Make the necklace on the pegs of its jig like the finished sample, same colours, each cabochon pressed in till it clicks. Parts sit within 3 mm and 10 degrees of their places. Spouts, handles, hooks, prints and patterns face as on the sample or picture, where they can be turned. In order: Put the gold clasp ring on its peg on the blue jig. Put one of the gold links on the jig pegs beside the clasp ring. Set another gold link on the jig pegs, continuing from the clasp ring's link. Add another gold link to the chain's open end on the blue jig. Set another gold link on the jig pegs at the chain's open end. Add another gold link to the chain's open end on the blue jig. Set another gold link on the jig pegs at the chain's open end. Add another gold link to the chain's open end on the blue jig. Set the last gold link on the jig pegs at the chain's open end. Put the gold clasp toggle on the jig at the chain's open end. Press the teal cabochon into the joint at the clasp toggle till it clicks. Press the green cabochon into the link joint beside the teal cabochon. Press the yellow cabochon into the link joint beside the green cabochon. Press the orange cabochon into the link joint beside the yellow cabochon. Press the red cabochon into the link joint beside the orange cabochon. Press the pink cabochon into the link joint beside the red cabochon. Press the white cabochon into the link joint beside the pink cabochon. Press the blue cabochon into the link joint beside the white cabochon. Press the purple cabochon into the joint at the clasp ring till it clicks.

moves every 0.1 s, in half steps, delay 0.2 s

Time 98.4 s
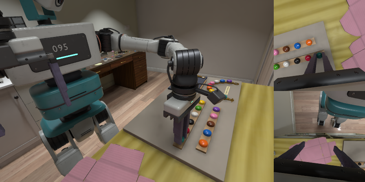C528 R437546315500600500572500569128e381496268 L530591330500600500428500430023e535529405

L518482537
L528492568500502502500
L539498594
L547500615500502500500
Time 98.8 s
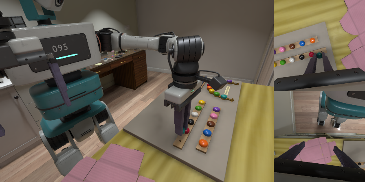C528 R437546315500600500572500569128e381496268 L533586336500600500428500431023e538527414

L551500627
L552500631502502500500
L554500631
L554500631502502500500
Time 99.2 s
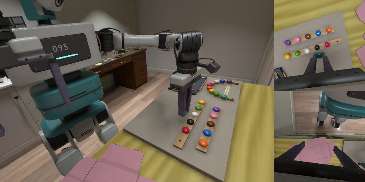C528 R437546315500600500572500569128e381496268 L544585362500600499427500432023e538525441

L552500631
L554500631502502500500
L553502629
L547502615500502500500
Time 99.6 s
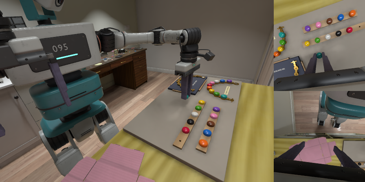C528 R437546315500600500572500569128e381496268 L556585392500600500426500433023e529521465

L538502596
L528506568
L518510539502502500500
L509510519
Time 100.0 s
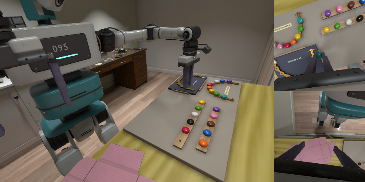C528 R437546315500600500572500569128e381496268 L565586416500600499425499434023e520517477

L504508506
L500506502
L500504500
hold
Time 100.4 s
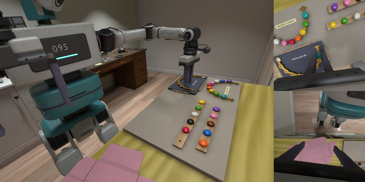C528 R437546315500600500572500569128e381496268 L567588419500600500425500434023e520516478

hold
hold
L500506498
L500512498
L500512500
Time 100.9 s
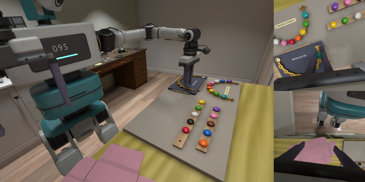C528 R437546315500600500572500569128e381496268 L567588419500600500425500434023e520516478

L500508500
L500508500
L500508498
L502512500
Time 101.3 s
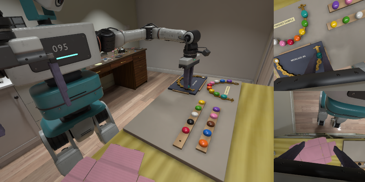C528 R437546315500600500572500569128e381496268 L567591419500600500425500434023e520517478

L500518500
L500524500
L500530500
hold
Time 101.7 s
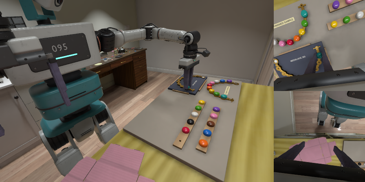C528 R437546315500600500572500569128e381496268 L567591419500600500425500434023e520517477

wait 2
L500534500
L500536500
L500538500
L500540500500500502500
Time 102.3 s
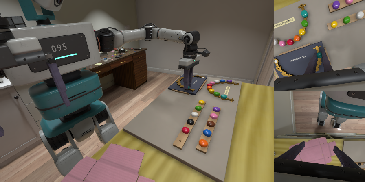C528 R437546315500600500572500569128e381496268 L567591419501600500425501434023e520517477

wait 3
L500538500
L500540500
L500542500
hold
hold
L500522500
L500506500500502502515
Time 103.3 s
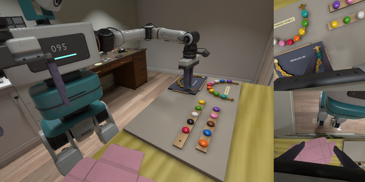C528 R437546315500600500572500569128e381496268 L567592419501600500425501434023e520517477

L500502500
L500502500500500500500
hold
L500498500
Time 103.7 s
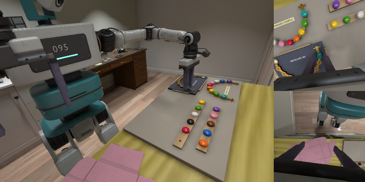C528 R437546315500600500572500569128e381496268 L567592419500600500425500434038e520517477

L500490500
L500480500
L500470500
L500464498
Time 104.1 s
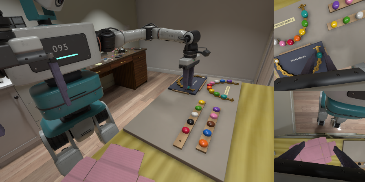C528 R437546315500600500572500569128e381496268 L567589419500600500425500434038e520517478

L499470488500502500500
L498482472500506500500
L495492440500512500500
L493500405500516500500
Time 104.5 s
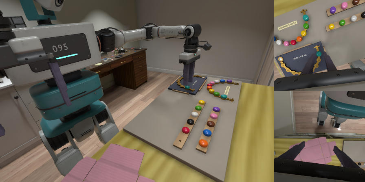C528 R437546315500600500572500569128e381496268 L567583416500600500423500436038e521517476

L491502381500520500500e553520419
L489502371500524500500e552516405
L491504375500524500500
L491510387500522500500
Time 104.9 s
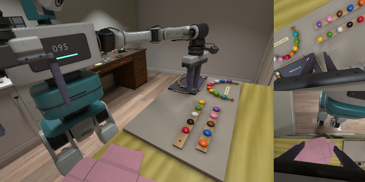C528 R437546315500600500572500569128e381496268 L565583392500600500415500448038e532521459

L493514417500516500500
L497518452498508500500
L499518480
L500514496
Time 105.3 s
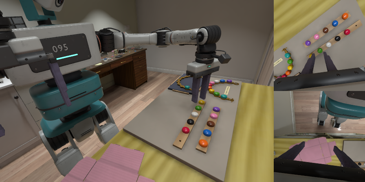C528 R437546315500600500572500569128e381496268 L563586373500600500409500459038e537524443

hold
L500502500
hold
hold
L500510500500502500500
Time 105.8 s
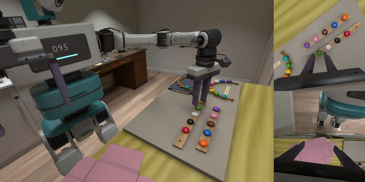C528 R437546315500600500572500569128e381496268 L563587372500600500409500459038e537525443

L500520498
L500526498
L500528500
L500522500
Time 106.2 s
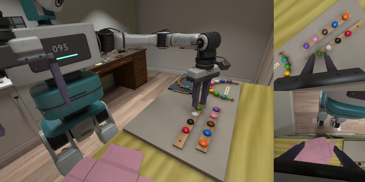C528 R437546315500600500572500569128e381496268 L563591372500600500409500460038e537526443

L500512500500500500462
L500506500
hold
hold
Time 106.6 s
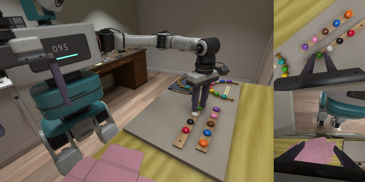C528 R437546315500600500572500569128e381496268 L563594372500600500409500460032e537527443

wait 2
L500498500
L500488500
L500476500
L500464502
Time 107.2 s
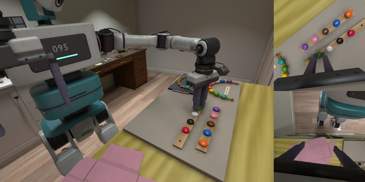C528 R437546315500600500572500569128e381496268 L563593372500600500409500460024e537527443

L500456504
L499460518
L500470536
L500484562
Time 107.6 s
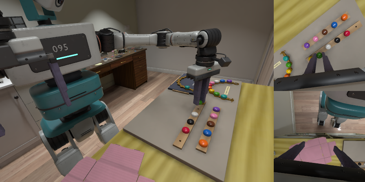C528 R437546315500600500572500569128e381496268 L563585374500600500409500460024e537524444

L497496586500502500500
L496500604
L497500616502504500500
L497500620
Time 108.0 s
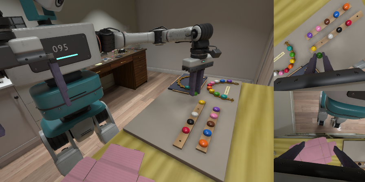C528 R437546315500600500572500569128e381496268 L563583392501600500408500460024e532521460

L497500618500502502500
L498504604500502502500
L499510588
L498516562502502500500
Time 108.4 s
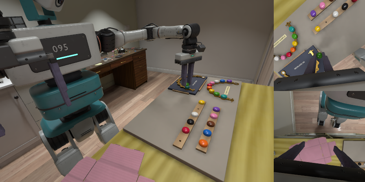C528 R437546315500600500572500569128e381496268 L562583417500600499407500463024e519516479

L498518538
L499518518
L502516506
L502510502
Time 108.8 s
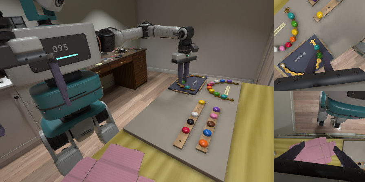C528 R437546315500600500572500569128e381496268 L562587427500600500407500464024e514513484

L500504500
hold
hold
hold
L500506500
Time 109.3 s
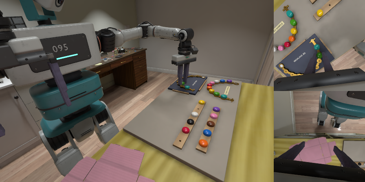C528 R437546315500600500572500569128e381496268 L562588427500600500407500463024e514513484

L500512500
L500512500
L500508498
L500508498
L500510500
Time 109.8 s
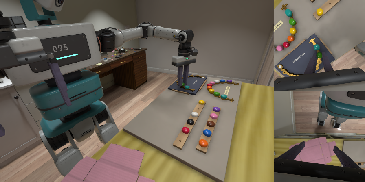C528 R437546315500600500572500569128e381496268 L562590427500600500407500463024e514513484

L500516500
L500526500
L500534502
L500542502
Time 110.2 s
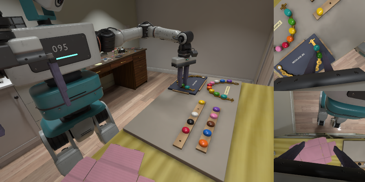C528 R437546315500600500572500569128e381496268 L562591427501600500407501463024e514513484

hold
hold
hold
L498522500
L498506500500502502514
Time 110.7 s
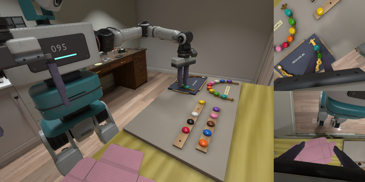C528 R437546315500600500572500569128e381496268 L562592427501600500407501463024e514513484

L498502500
hold
hold
L500502500
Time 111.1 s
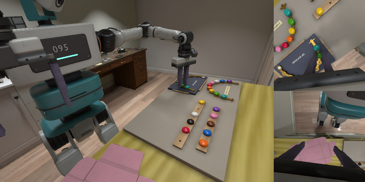C528 R437546315500600500572500569128e381496268 L562592427500600500407500464024e514513484

hold
L500498500
L500490500
L500478500
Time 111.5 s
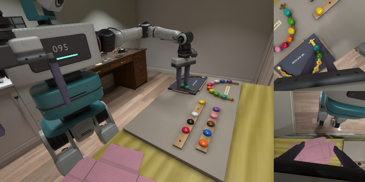C528 R437546315500600500572500569128e381496268 L562592427500600500407500464038e514513484

L500468500
L500464500
L503472490
L506482474500504500500
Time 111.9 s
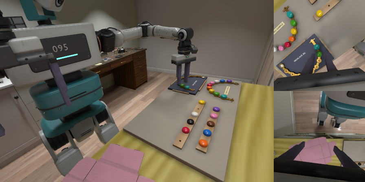C528 R437546315500600500572500569128e381496268 L562585427500600500407500464038e513513484

L513492443500512500500
L519500411500518502500
L525502387500522500500
L527502377500524500500e568526402
